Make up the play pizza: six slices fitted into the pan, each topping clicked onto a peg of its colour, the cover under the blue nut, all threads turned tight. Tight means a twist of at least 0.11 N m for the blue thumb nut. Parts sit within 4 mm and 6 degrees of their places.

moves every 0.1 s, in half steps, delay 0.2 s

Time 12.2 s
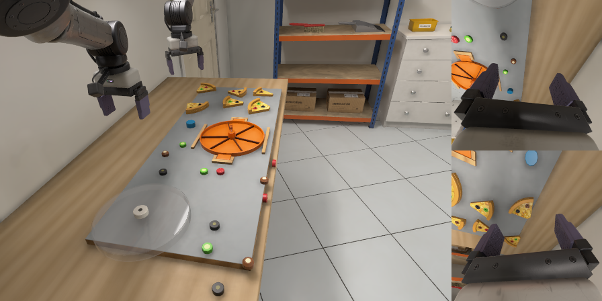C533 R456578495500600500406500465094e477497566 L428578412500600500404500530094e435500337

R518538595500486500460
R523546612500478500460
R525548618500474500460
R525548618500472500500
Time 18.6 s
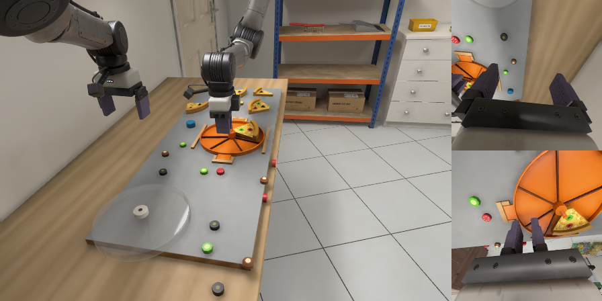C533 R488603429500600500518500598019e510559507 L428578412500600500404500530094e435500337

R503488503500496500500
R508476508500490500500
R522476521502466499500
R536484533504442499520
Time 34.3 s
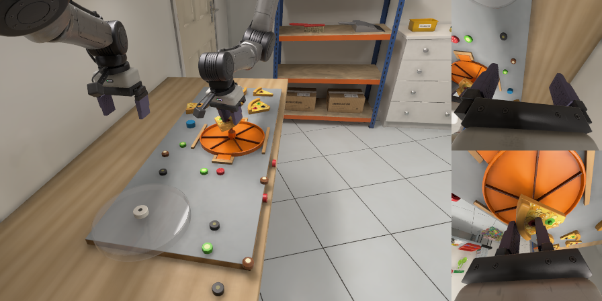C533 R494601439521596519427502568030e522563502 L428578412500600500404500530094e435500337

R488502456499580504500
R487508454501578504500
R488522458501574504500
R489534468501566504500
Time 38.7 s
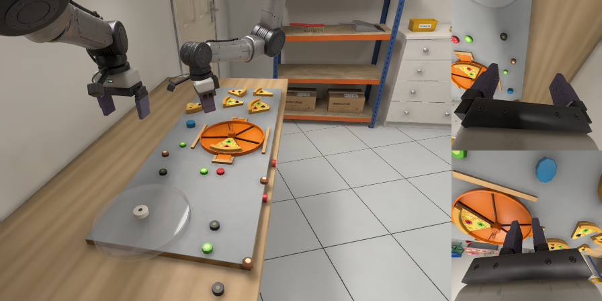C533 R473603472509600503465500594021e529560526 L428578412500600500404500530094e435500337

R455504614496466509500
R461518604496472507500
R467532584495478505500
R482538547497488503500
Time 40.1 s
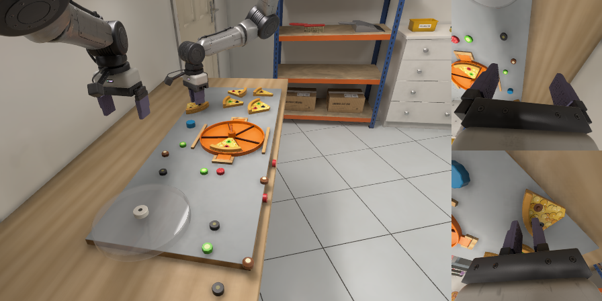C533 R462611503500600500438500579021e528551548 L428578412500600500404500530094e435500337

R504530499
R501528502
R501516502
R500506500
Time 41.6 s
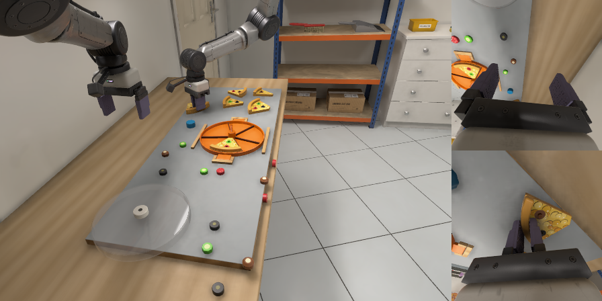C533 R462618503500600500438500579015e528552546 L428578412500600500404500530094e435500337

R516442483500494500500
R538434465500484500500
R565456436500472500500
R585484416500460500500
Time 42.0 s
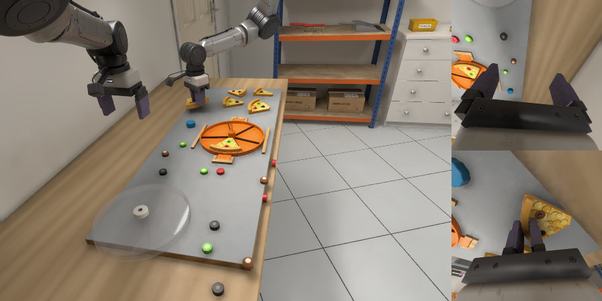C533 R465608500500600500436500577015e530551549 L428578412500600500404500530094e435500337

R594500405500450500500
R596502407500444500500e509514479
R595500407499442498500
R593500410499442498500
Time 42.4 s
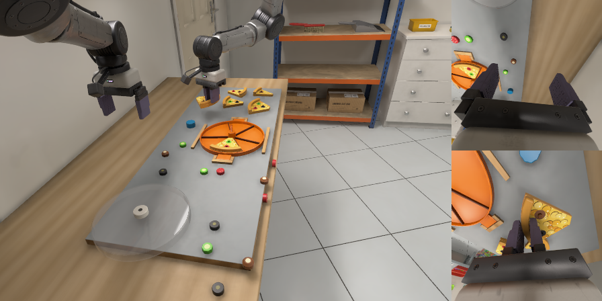C533 R480604485500600500418500557015e533552546 L428578412500600500404500530094e435500337

R596500405500442500500
R595502407500446500500
R590506413499456498500
R579512424499464498500
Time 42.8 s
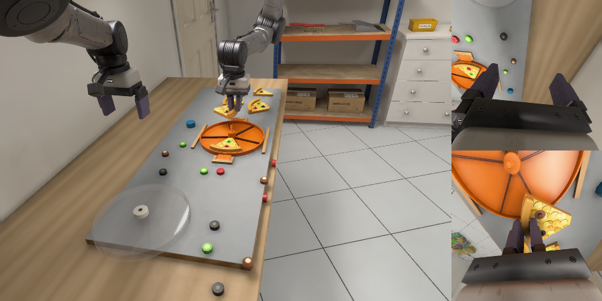C533 R502604462499600500401499512015e534558536 L428578412500600500404500530094e435500337

R551524451500478500500
R521532480500492500500
R503524497
R500508500
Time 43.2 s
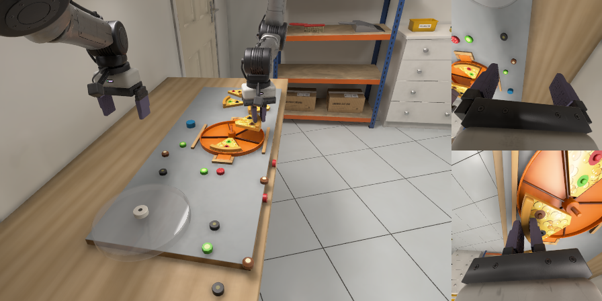C533 R516608448500600501401500490015e536561527 L428578412500600500404500530094e435500337

R500500500498500501500
hold
hold
hold
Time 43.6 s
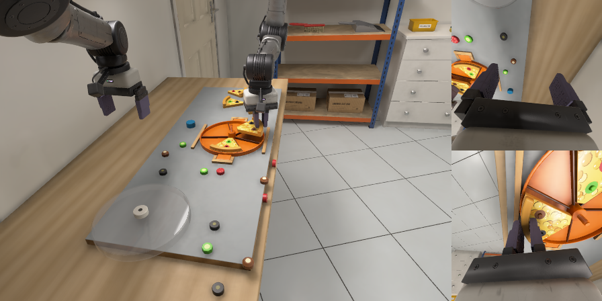C533 R516610448500600500401500490015e536561528 L428578412500600500404500530094e435500337

hold
R499512502500494500500
R499524502500490500500
R501530502
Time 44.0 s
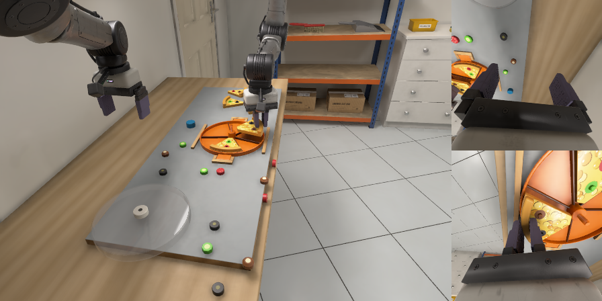C533 R516611448500600500401500488015e536561528 L428578412500600500404500530094e435500337

R502526499500498500500
R502516499
R501510502
R501504502
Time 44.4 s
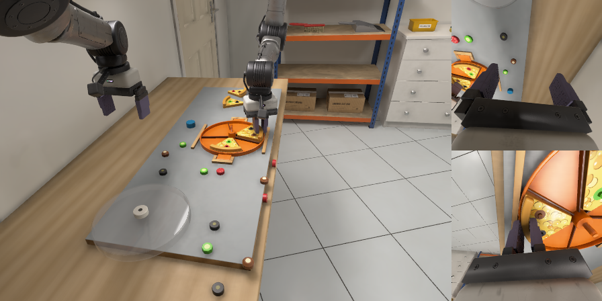C533 R516616448500600500401499486015e536561527 L428578412500600500404500530094e435500337

hold
R500502500500498500510
R500502500500498500505
hold
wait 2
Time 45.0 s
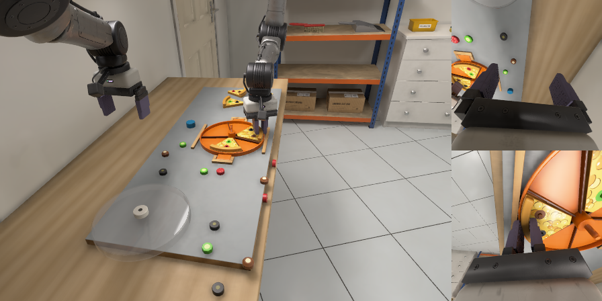C533 R516617449500600500401500486015e535561527 L428578412500600500404500530094e435500337

hold
hold
hold
R500482500
R500462506500502500500
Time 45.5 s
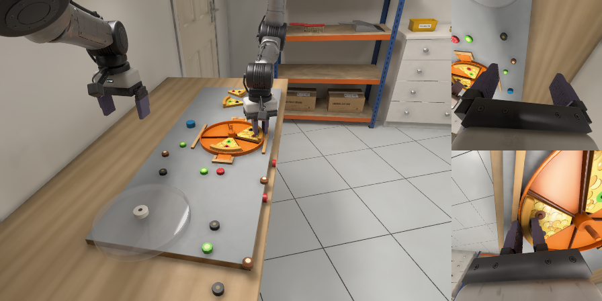C533 R516617449500600500401500485020e535561527 L428578412500600500404500530094e435500337

R497454540500512500500
R495458578500524500503
R494474612502536499500
R492492627502542499500
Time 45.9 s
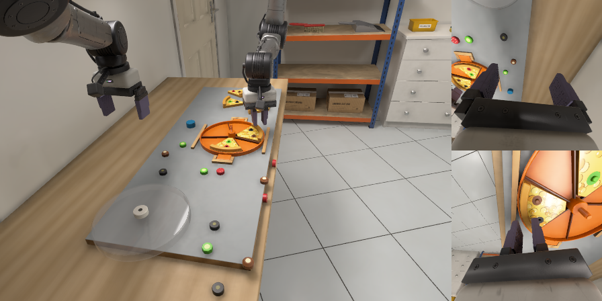C533 R516609454500600500400500491020e536560531 L428578412500600500404500530094e435500337

R489500632500546500500
R487502632500544500500e537430602
R490502627500538500500e528426594
R489506617500530500500
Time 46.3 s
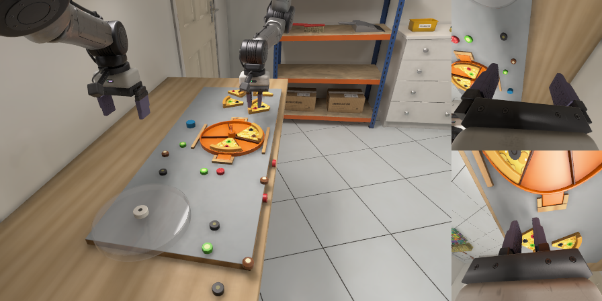C533 R514607484500600500403500526023e547546557 L428578412500600500404500530094e435500337

R493516581500518500500
R497524540
R497520513
hold
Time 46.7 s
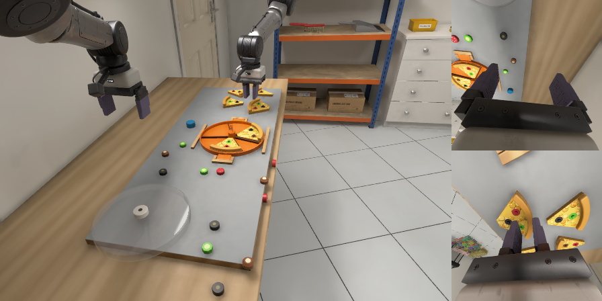C533 R513610502500600500408500540023e551535568 L428578412500600500404500530094e435500337

hold
hold
hold
hold
hold
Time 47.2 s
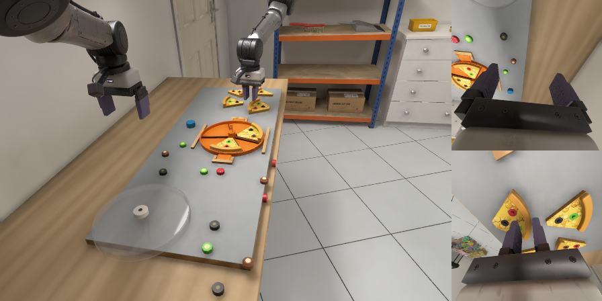C533 R512611503500600500408500539023e551535568 L428578412500600500404500530094e435500337

R501512502
R499524504
R499530504
R499528502
R501518502
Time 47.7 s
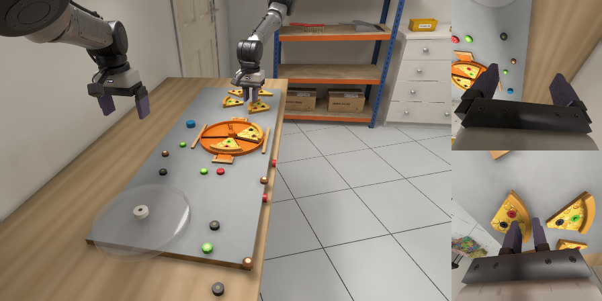C533 R512614503500600500408500539023e551536568 L428578412500600500404500530094e435500337

hold
R500500500500498500500
R500500500500498500484
R500500500500500500500
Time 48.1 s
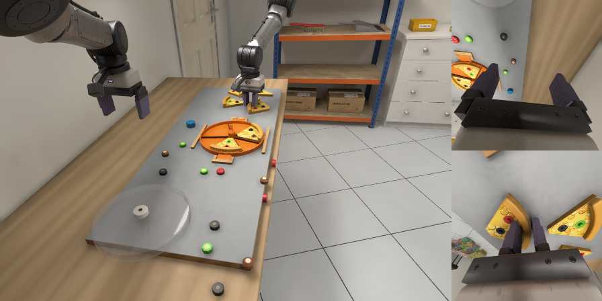C533 R512617503500600500408500539023e551537567 L428578412500600500404500530094e435500337

hold
hold
hold
hold
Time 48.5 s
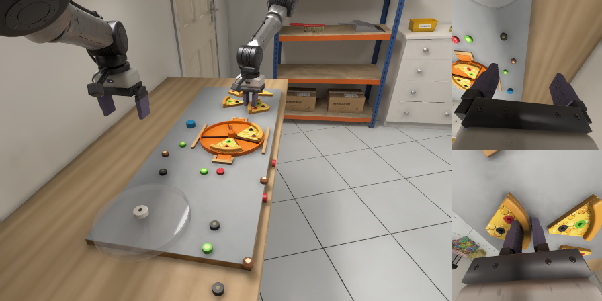C533 R512617503500600500408500539016e551537567 L428578412500600500404500530094e435500337

hold
hold
R498484499
R493466491500502500500
R472458466500508500500
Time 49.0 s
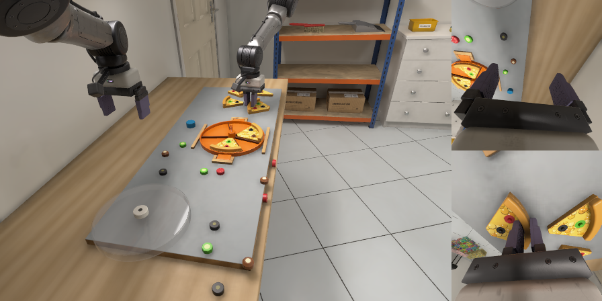C533 R512616503500600500408500539015e551537567 L428578412500600500404500530094e435500337

R447460438500516500500
R428474412500522500500
R421490402500526500500
R420500400500528500500
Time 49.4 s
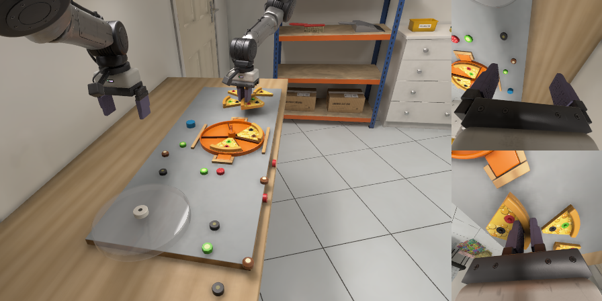C533 R502608492500600500413500548015e545544559 L428578412500600500404500530094e435500337

R419500402500528500500
R422500406500526500500
R428502414500520500500
R449508437500510500500
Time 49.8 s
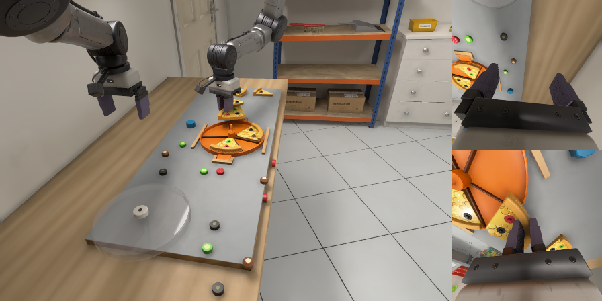C533 R485608471500600500424500565015e532557537 L428578412500600500404500530094e435500337

R469510463
R487508485
hold
hold
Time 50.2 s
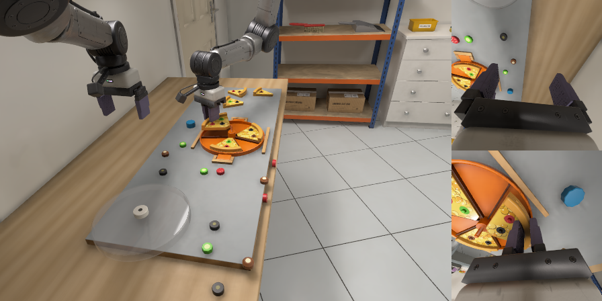C533 R477610462500600500427500569015e525560527 L428578412500600500404500530094e435500337

R501500502500502500500
hold
hold
hold
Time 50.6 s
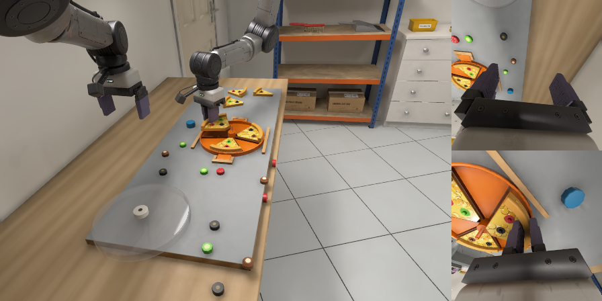C533 R477610462500600500428500569015e525560527 L428578412500600500404500530094e435500337

R500512500
R499526498
R501530498
R502526499
R501516502
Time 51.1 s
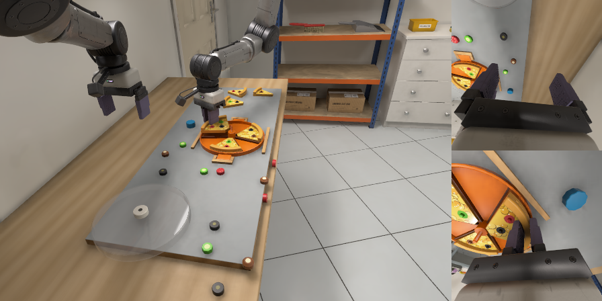C533 R477613462500600500428500569015e526560526 L428578412500600500404500530094e435500337

R500506500
R500502500
hold
R500502500500500500510
R500502500500500500505
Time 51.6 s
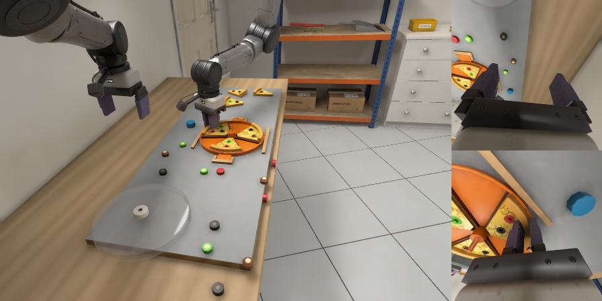C533 R477616461500600500428500569015e526560526 L428578412500600500404500530094e435500337

hold
hold
hold
hold
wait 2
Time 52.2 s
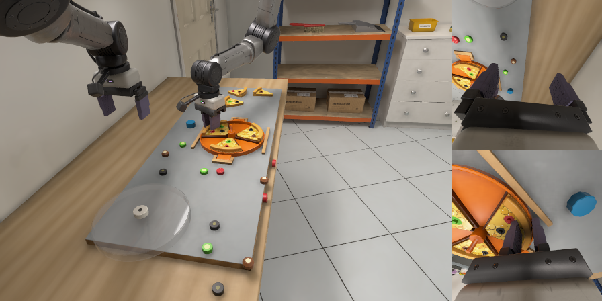C533 R477617461500600500428500569020e526560526 L428578412500600500404500530094e435500337

R501482502e494496508
R503466510500498500500
R508462545500488500500
R517470584500478500519
R525482613500468500500
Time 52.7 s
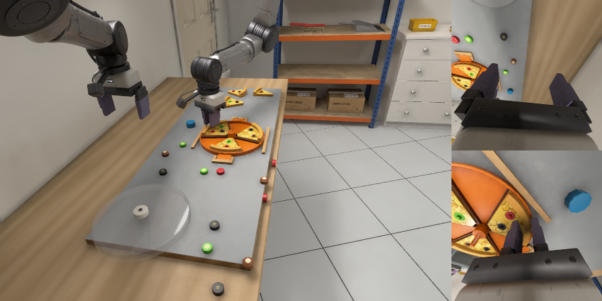C533 R477612463500600500427500568020e526558531 L428578412500600500404500530094e435500337

R526494624500462500500
R529500625500460500500
R529502625500460500500
R526502622500466500500
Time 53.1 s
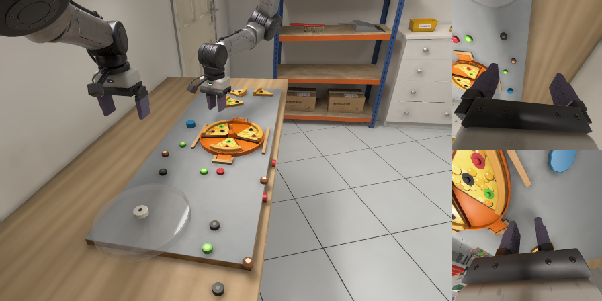C533 R483609487500600500412500548038e532547555 L428578412500600500404500530094e435500337

R523502612500472500500
R518508580500484500500
R510512545
R505510517
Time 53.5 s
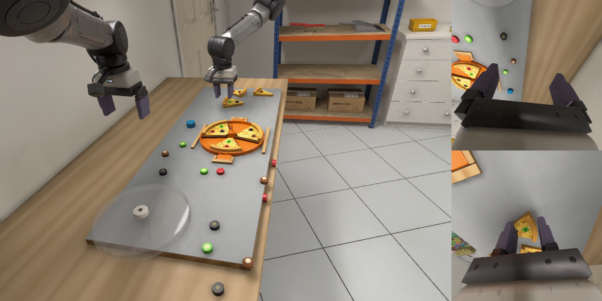C533 R489609512500600500403500526039e539534571 L428578412500600500404500530094e435500337

hold
hold
hold
hold
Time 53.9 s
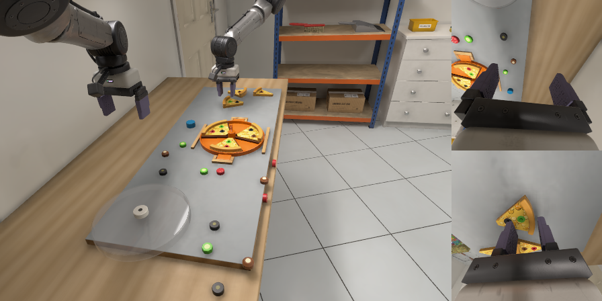C533 R490611516500600500403500525039e540533572 L428578412500600500404500530094e435500337

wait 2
R500514500500498500500
R500528500500496500500
R499532498
R499530498
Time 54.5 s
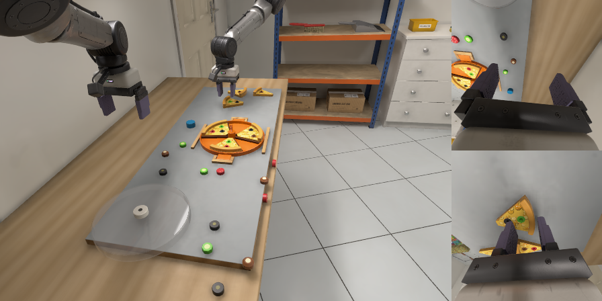C533 R490613516500600500403500525039e540534571 L428578412500600500404500530094e435500337

R500518500
hold
hold
R500500500500500500480
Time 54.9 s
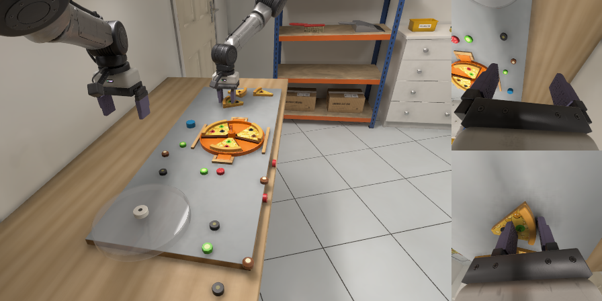C533 R490618515500600500403500524039e539535569 L428578412500600500404500530094e435500337

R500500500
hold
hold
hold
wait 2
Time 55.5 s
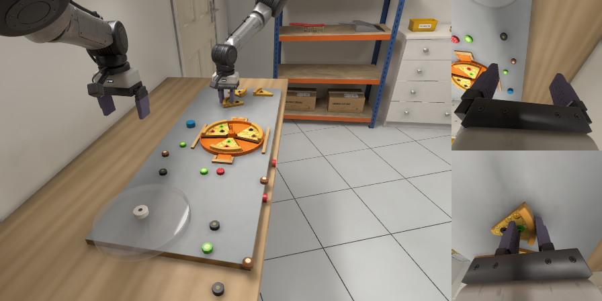C533 R490618515500600500403500524031e539535569 L428578412500600500404500530094e435500337

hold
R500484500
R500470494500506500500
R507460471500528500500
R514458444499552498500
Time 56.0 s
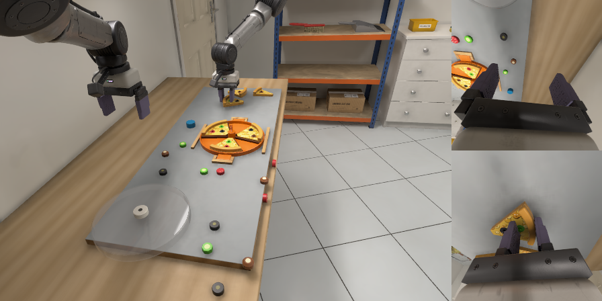C533 R490616515500600500403500524030e539535570 L428578412500600500404500530094e435500337

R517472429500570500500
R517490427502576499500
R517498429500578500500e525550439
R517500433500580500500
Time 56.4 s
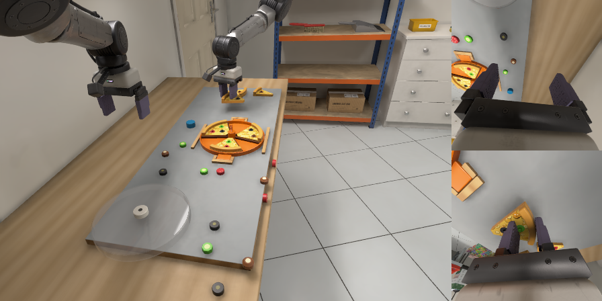C533 R492609503500600500421500561031e543539565 L428578412500600500404500530094e435500337

R515500436500580500500
R515500434500578500500
R516500431500578500500
R517500429500578500500
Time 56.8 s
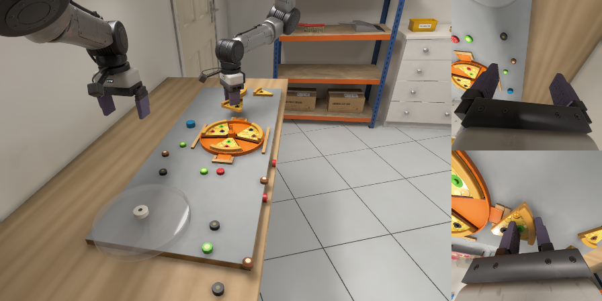C533 R495608489500600500468500595030e549550551 L428578412500600500404500530094e435500337

R520502422500574500500
R519504420500564500500
R515508436500538500500
R508510460500514500500
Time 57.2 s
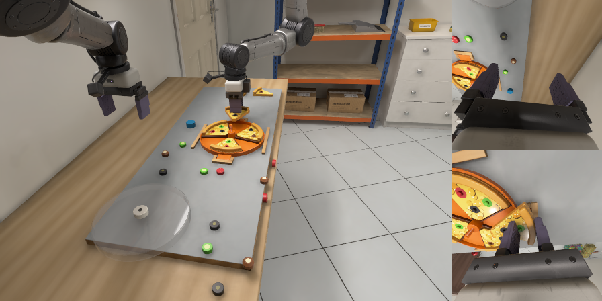C533 R500609470500600500529500596030e560559525 L428578412500600500404500530094e435500337

R504508484
R501504496500500500500
hold
R500500500
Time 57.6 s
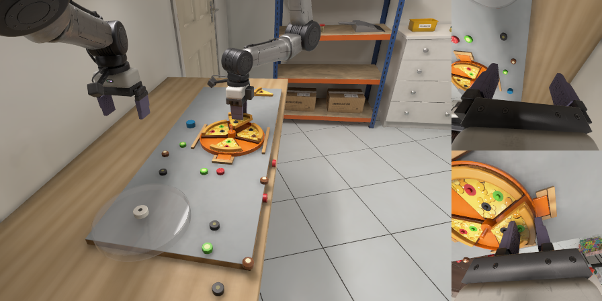C533 R501611465500600500535500594030e561560520 L428578412500600500404500530094e435500337

hold
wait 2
R501512502500502500500
R501524504e495500505
R501530502
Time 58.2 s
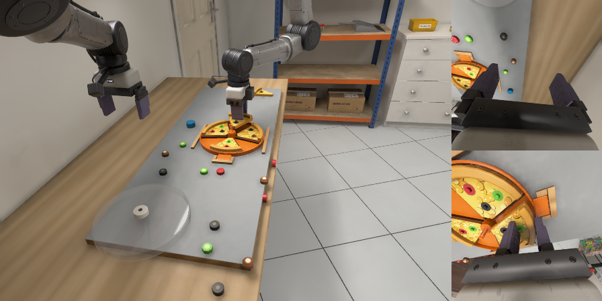C533 R501611465500600500535500594030e561560520 L428578412500600500404500530094e435500337

R498526501
R500516500
hold
hold
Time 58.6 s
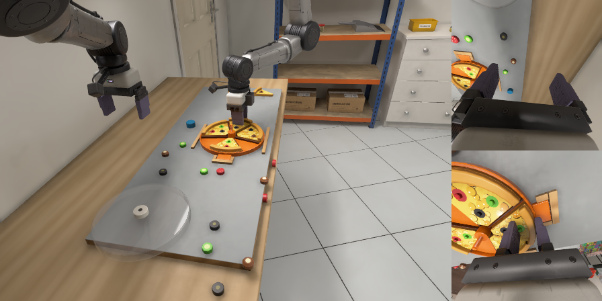C533 R501617466500600500536500593030e560560520 L428578412500600500404500530094e435500337

hold
R499500498500500500510
R499500498500500500505
hold
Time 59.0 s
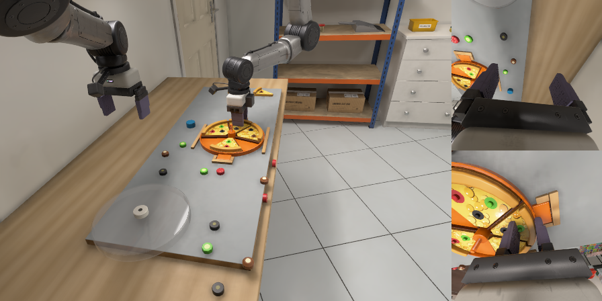C533 R501617466500600500536500593030e560560520 L428578412500600500404500530094e435500337

R500500500
hold
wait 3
R501486502
R501470510500498500500
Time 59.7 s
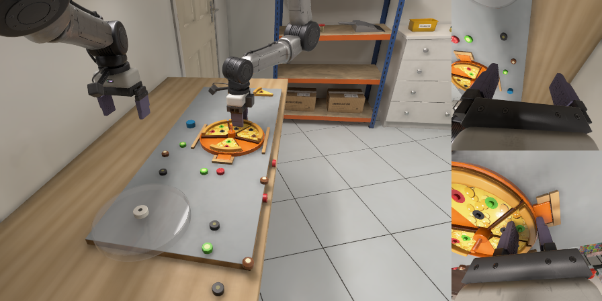C533 R501617465500600500536500593035e560560520 L428578412500600500404500530094e435500337

R502464543500482500500
R504466580500462500504
R505478607500442500500
R505492615500428500500
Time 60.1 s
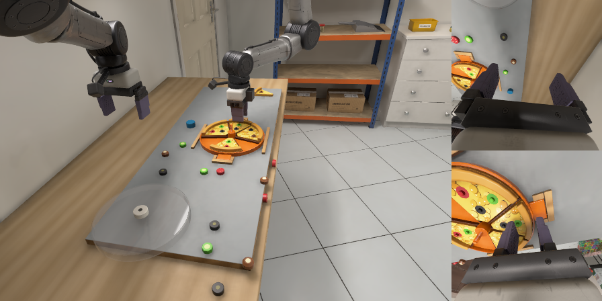C533 R501612469500600500530500595035e561559525 L428578412500600500404500530094e435500337

R504500611500422500500
R504500605500420500500e470430616
R505500600500420500500
R504500603500420500500
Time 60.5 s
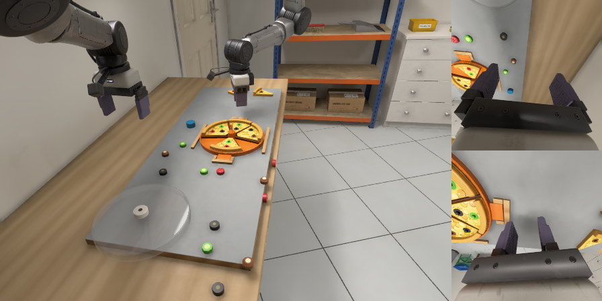C533 R503609495500600500474500597039e556544557 L428578412500600500404500530094e435500337

R505502609500420500500
R506502612500424500500
R506502612500436500500
R504502605500452500500
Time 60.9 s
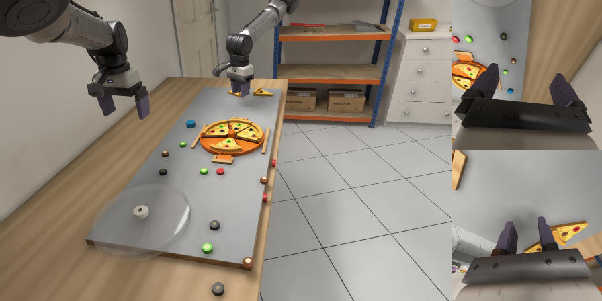C533 R504609518500600500424500565039e553527575 L428578412500600500404500530094e435500337

R502508574500472500500
R502512543
R500508516
R502502506
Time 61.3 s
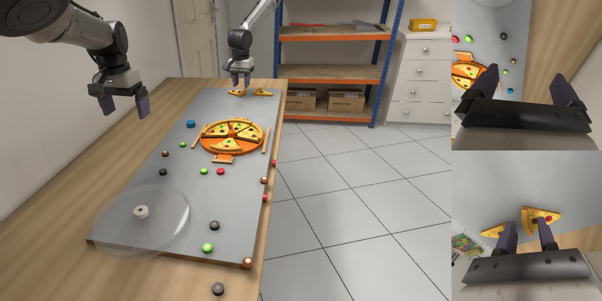C533 R505610537500600500408500540039e554516582 L428578413500600500404500530094e435500337

hold
hold
hold
hold
